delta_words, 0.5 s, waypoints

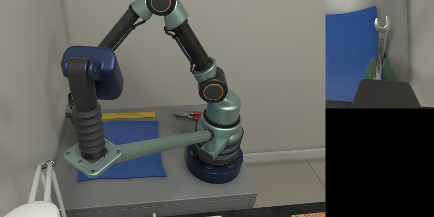R -231 663 686, -10 99 1, -99 -10 13, 13. Camera 728, 2 61 79, 100 -3 0

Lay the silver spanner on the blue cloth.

R right 55 down 26 away 81 tipnear 1 cw 20 close 13
